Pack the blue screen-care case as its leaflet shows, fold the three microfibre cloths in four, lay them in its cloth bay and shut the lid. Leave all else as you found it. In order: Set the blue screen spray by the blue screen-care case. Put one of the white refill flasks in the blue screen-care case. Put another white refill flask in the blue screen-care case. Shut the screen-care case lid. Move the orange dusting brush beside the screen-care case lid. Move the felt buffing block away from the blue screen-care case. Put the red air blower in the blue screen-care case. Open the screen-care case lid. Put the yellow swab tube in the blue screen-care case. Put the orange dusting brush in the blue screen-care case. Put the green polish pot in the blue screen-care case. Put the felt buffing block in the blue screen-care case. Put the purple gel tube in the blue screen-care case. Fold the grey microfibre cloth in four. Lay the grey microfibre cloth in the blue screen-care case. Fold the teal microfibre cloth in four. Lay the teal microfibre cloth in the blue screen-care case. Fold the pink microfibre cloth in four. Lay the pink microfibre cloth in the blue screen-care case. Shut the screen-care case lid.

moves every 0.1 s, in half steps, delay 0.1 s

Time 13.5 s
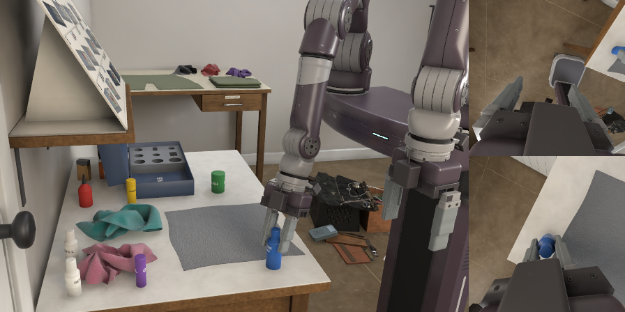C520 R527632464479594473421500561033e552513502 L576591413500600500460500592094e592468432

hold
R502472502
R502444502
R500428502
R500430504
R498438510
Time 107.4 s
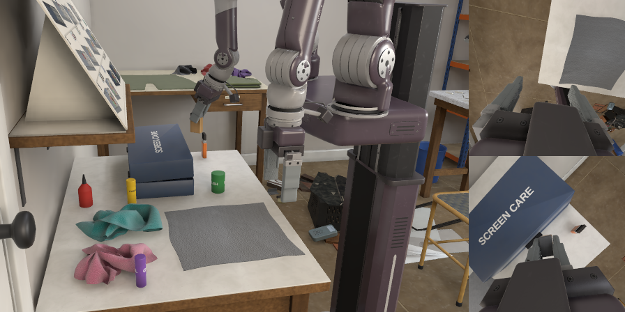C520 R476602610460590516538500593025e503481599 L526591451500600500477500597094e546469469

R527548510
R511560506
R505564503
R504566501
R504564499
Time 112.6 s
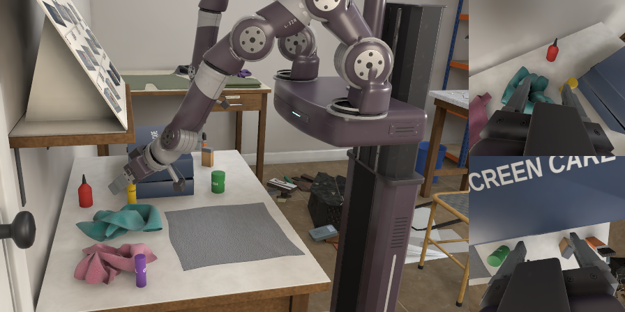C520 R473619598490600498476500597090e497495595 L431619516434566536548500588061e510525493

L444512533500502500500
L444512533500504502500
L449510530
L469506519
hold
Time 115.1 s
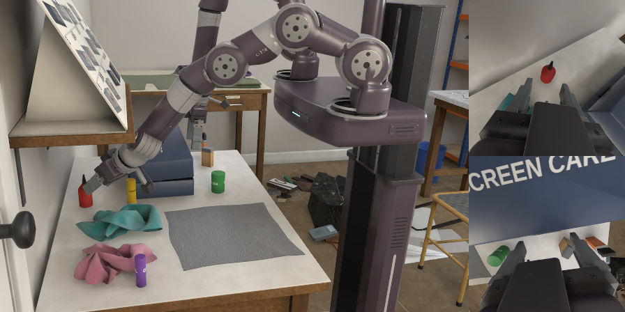C520 R472619598491600498476500597090e497495595 L413626527435566537550500587057e500538499

L472516521
L475514518502500502497
L478512513
L478510513500500500500
L480508511
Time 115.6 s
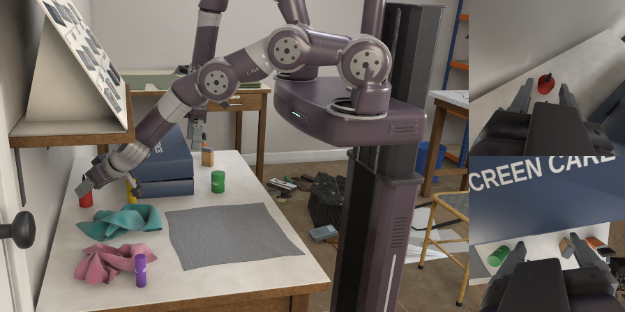C520 R473619598491600498476500597090e497495595 L405631532435566538550500587054e495547502

L489504507
hold
hold
hold
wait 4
L504496499500500500497
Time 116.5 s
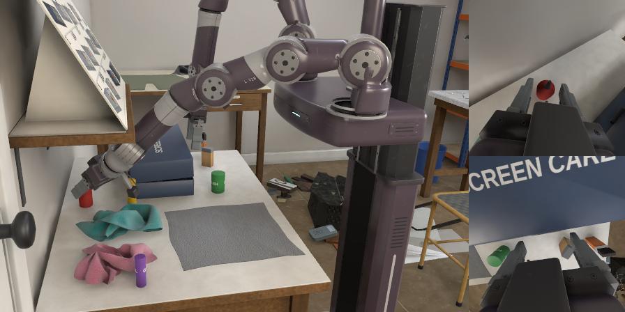C520 R472619598491600498477500597090e497495595 L403632534435566538550500587054e494551503

hold
hold
L504498499500500502497
hold
L503498497500500500497
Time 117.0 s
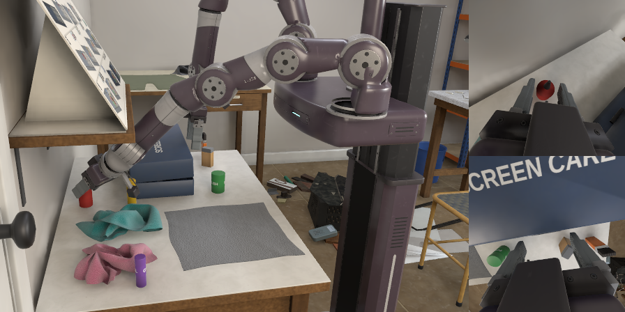C520 R473619598491600498477500597090e497495595 L403632534435566538550500587048e494551503

hold
L504498499500500500497
hold
L504496499500500500497
hold
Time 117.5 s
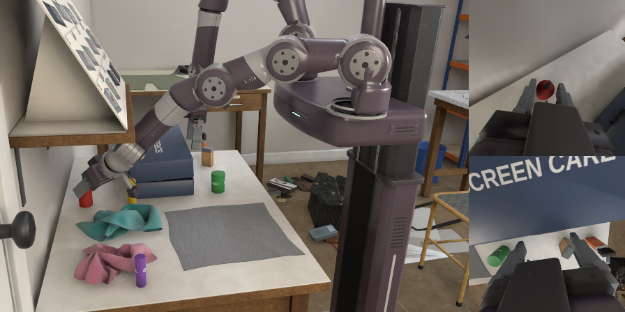C520 R473619598491600498476500597090e497495595 L403632534435566538550500587039e494551503

L503498497500500500497
hold
L504498499500500500497
hold
L504498499500500500497
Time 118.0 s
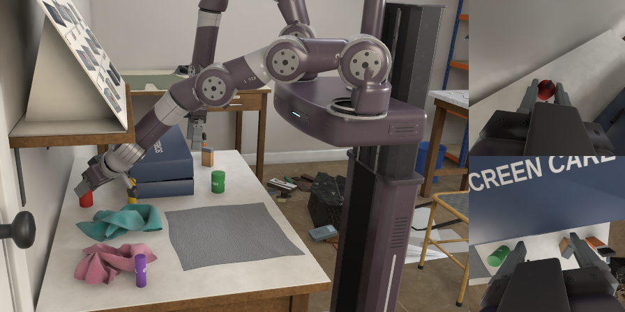C520 R473619598491600498477500597090e497495595 L403632534435566537550500587034e494550503

hold
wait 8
R500510498 L511486493
R497520497500500500497 L518476490
R497524497 L524468487
R497522497 L533468482
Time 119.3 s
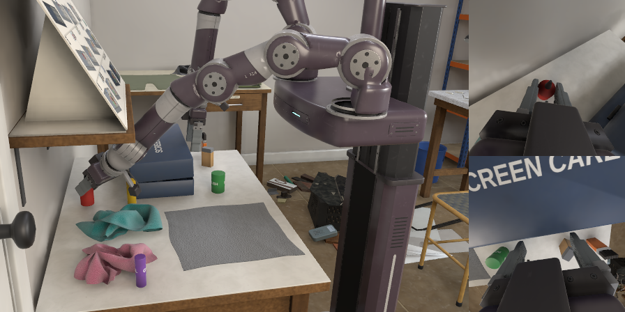C520 R472622598491600498476500597088e496497595 L405630533435566537550500587034e495547502

R497520497 L542466476
R498518498 L549466473
R498516498 L553468472
R498514498 L553470470e527452482
L560470466500502500500
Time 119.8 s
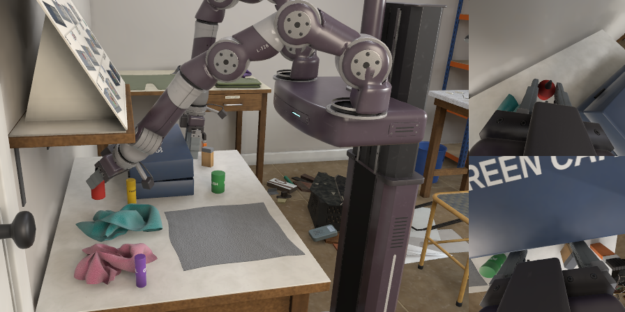C520 R471628597491600498477500597087e494503595 L415622527435566537550500587034e501534499

R502500498 L569470462500506500500
L577470460500508500500
L579470458502508500500
L579472458502506500500
L579474460500506500500
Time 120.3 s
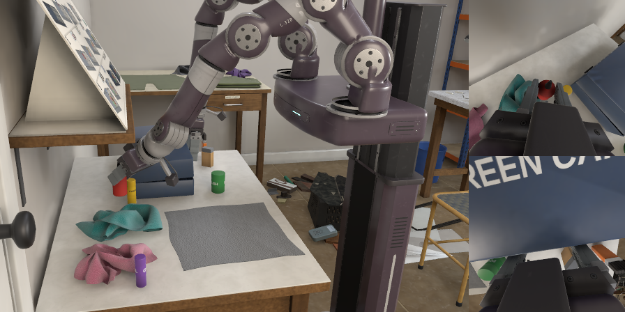C520 R470629597491600497476500597087e494504595 L433615517436566540553500585034e511521492

L577474467500508500500
L577474479500510500500
L575476508500514500500
L575478534500518500500
L573480553500520500500
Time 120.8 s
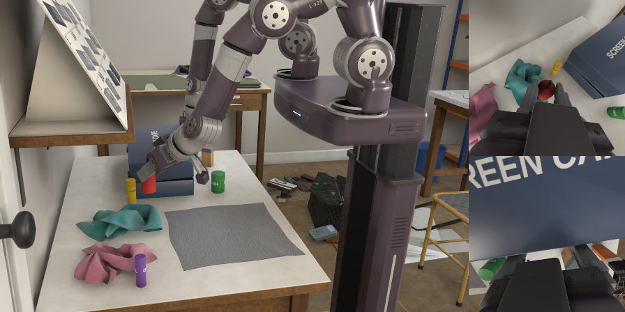C520 R470629597491600498477500597087e494504595 L453609511439566544559500580034e522510487

L567482555500520500500
L543488538502514500500
L518494515
hold
hold
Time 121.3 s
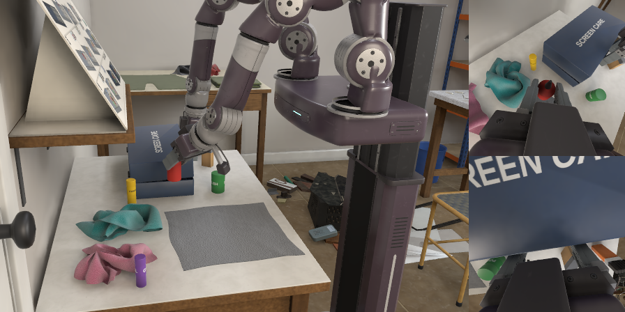C520 R471629597491600498477500597087e494504595 L466605521445566552569500573034e528506490

hold
hold
hold
L502498502
hold
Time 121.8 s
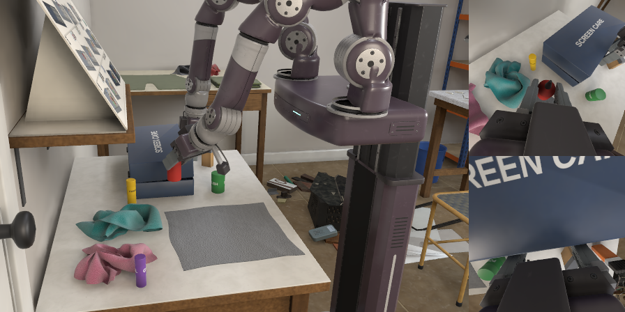C520 R470629597491600498476500597087e494504595 L466605521446566552569500572034e528505490

hold
hold
R502498500500500500495
hold
R502498500500500502495
hold
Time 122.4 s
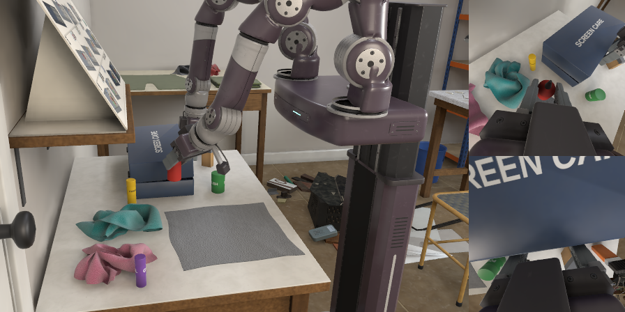C520 R470629597491600498477500597082e494504595 L466605521446566552569500572034e528505490

R502498500500500500495
hold
R502498500500500500495
hold
R502498500500500500495
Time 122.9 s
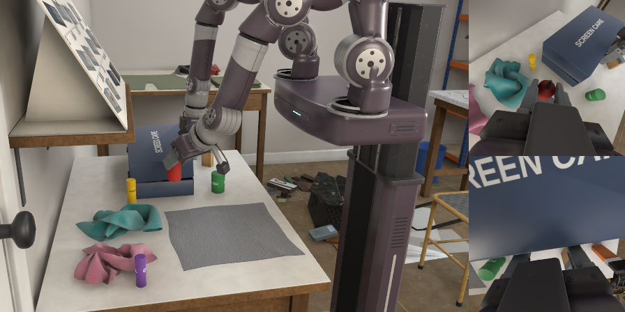C520 R470629597490600498477500597070e494504595 L466605521446566552569500572034e528505490

hold
hold
hold
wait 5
R502492498
R502484498
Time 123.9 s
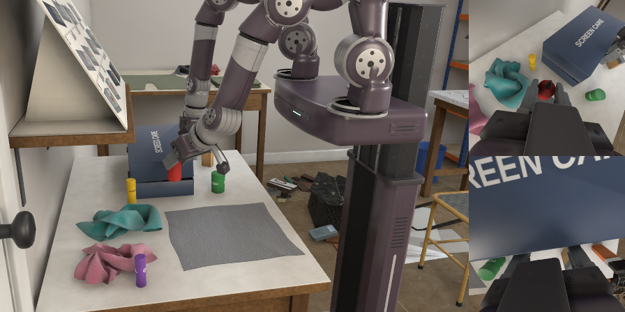C520 R470629597491600498476500597070e494504595 L466605521446566552569500572034e528505490

R500478498
R500474498
R498476498
R498480498
R500486498
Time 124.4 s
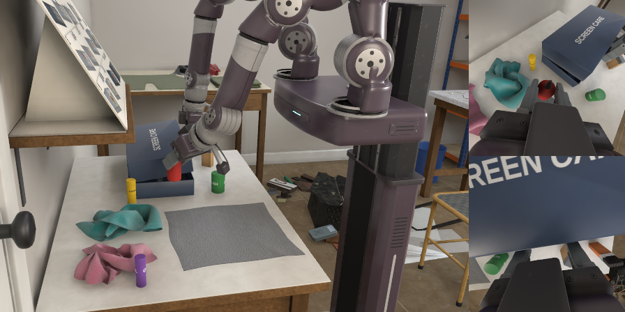C520 R470624597491600497476500597070e493500595 L466605521446566552569500572034e528505490

hold
hold
hold
R500488498
R498478498
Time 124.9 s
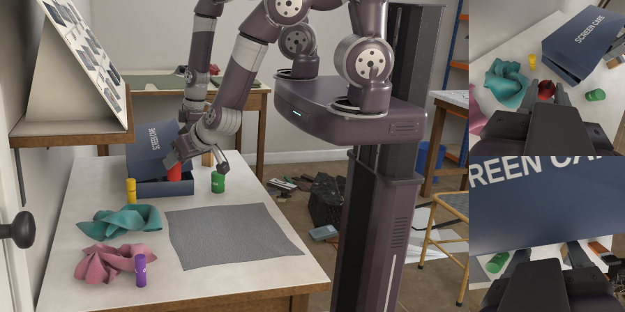C520 R470623597491600497476500597070e493498594 L466605521446566552569500572034e528505490

R495472497499500504500
R493470497
R491466498
R489466496
R487466495
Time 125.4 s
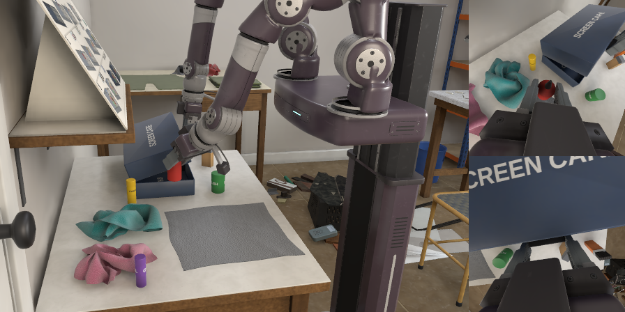C520 R468616597490599497476500597070e494492594 L466605521446566552569500572034e528505490

R485462495499500504500
R482460494
R480460494
R478462495
R476460493499500504500
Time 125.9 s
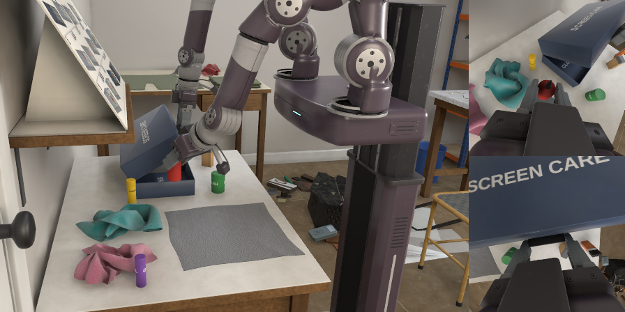C520 R464607595489599497476500597070e494484593 L466605521446566552569500572034e528505490

R472460492
R469460490
R469462490e505490495 Le480490500
R467464491499502504500
R465466489
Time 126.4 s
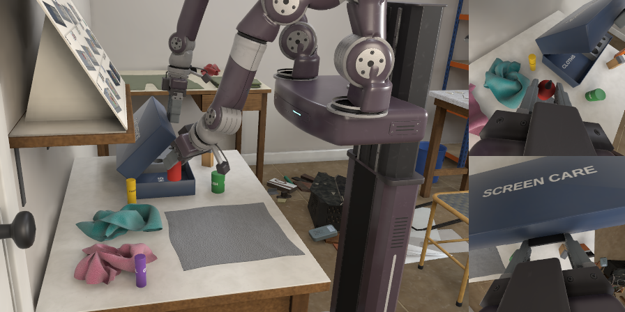C520 R456597594488599497476500597070e495478591 L466605521446566552569500572034e526505490

R463468490499502504500
R462470488
R461470488499500504500
R459474489
R459476489499500504500
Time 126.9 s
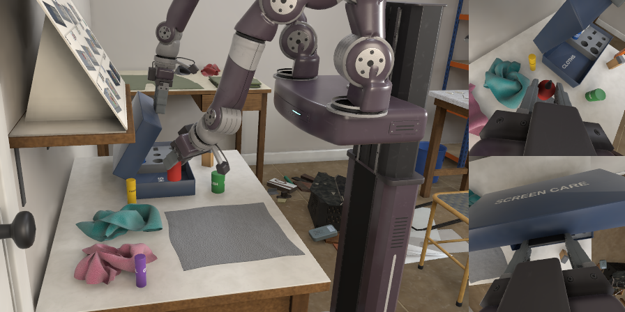C520 R445590591486599496476500597070e495476589 L466605521446566552569500572034e525504490

R459478489499500504500
R459480489
R459484489499500504500
R459486489
R461488490
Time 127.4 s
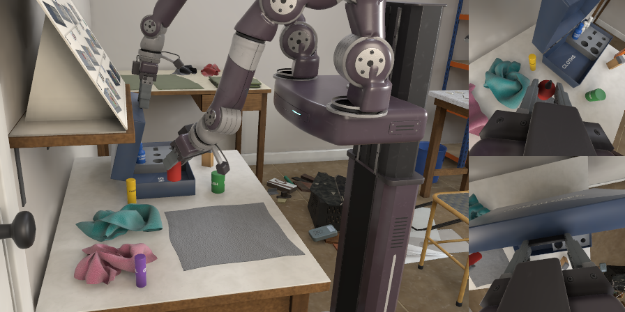C520 R434585588484599496476500597070e492478587 L466605521446566552569500572034e525504490

R463490490
R463492490499500504500
R465492489
R467492491499500504500
R467494491
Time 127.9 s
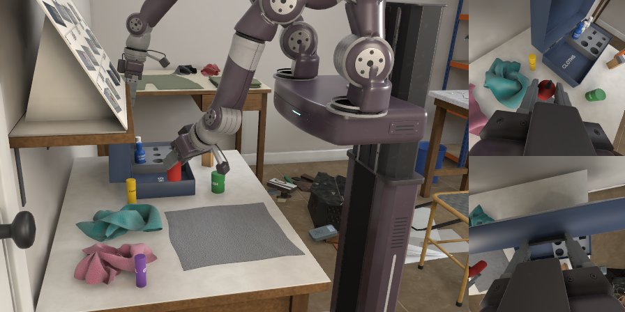C520 R424584586483598496477500597070e488483586 L466605521446566552569500572034e525504490

R471494490499500504500
R473496490
R477496491
R482496494
R489496496
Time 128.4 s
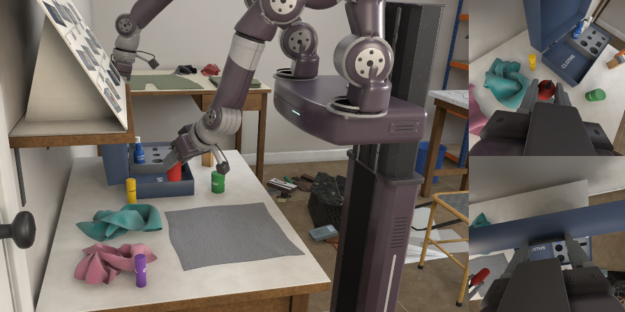C520 R416585584482598496477500597070e484487585 L466605521446566552569500572034e526504490

hold
hold
hold
R502496498498500502520
hold
R504496499
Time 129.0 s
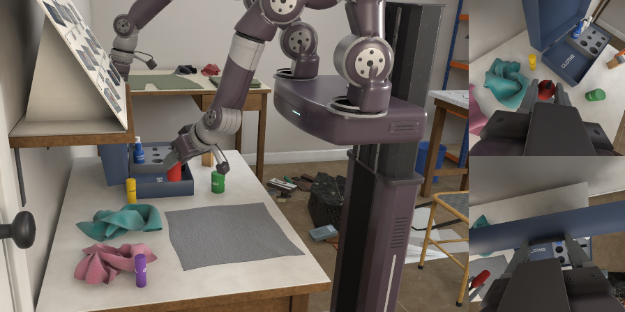C520 R415585584481598495477500597075e483489585 L466605521446566552569500572034e526504490

hold
hold
hold
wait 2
R503498497
hold
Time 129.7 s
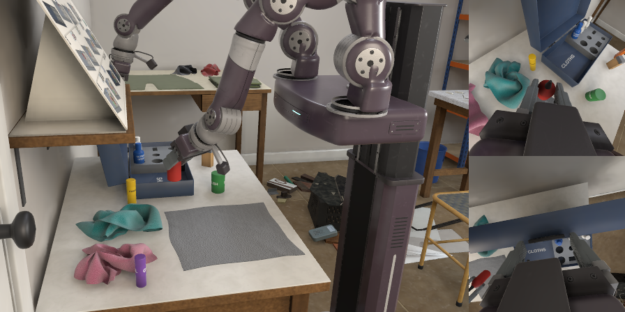C520 R415585584481598495477501597090e483488585 L466605521446566552569500572034e525504490

hold
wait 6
R506482501 L494498536
R508466500 L483500571500502500500
R509458504 L479500591
R512462510500500500497 L479498591500502500500
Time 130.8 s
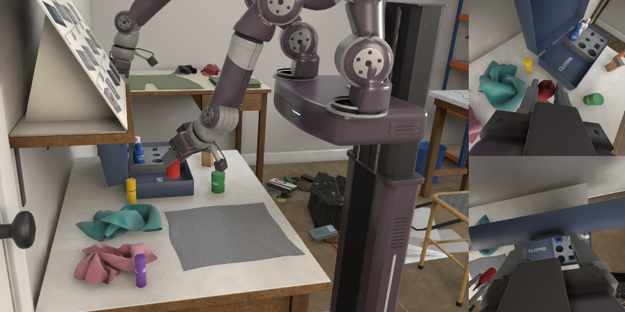C520 R415582584480598495477501597090e485486585 L464606528446566552570500572034e525505495

R517466521500502500500 L479498591
R523472532500506500496 L481498588500502500500
R530476541500508500500 L481498588
R531478546502510500497e515488511 L479498591500502502500e501530543
R531478548502510500500e523482520 L479498591e505536540
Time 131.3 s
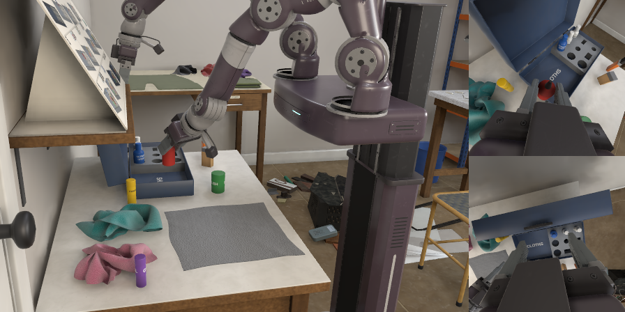C520 R420574590480598495480501598083e490480588 L458606552447567553570500571034e524510508

R531478546500510500500e523482520 L481498588502502500500e499534541
R521484528e513488513 L479496589502502500500
Re503498503 L479498589500502502500
L479498589500502502500
L480498586
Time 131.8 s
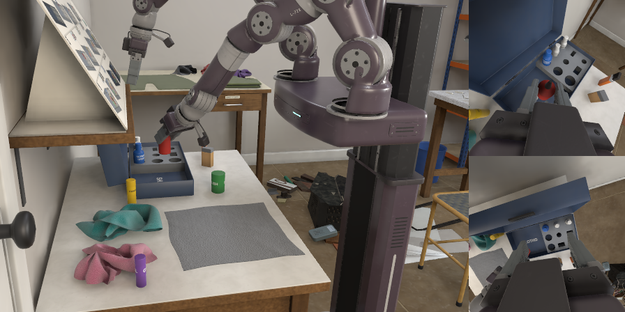C520 R425570599480598497487501599080e495476592 L452607576448566554572500570034e523518519

L481504578500502500500
L480512568
L484520549
L487526532
R503498497 L488530519
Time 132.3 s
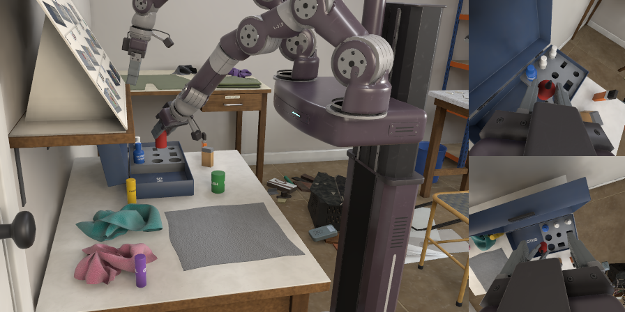C520 R425570599480598497486500599080e495476591 L446610595449567554572500569034e518526531

L487534515
L487536513
L489536513
L493522508
hold
